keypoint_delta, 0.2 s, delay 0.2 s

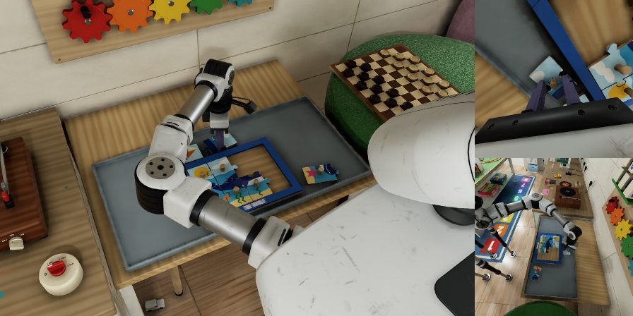R -33 884 821, 1 100 -1, 3 -1 -100, 32. Base. Camera 1635, 1 76 65, 100 -2 0

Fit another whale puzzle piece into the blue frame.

R500500500501500468499500532 B500500500
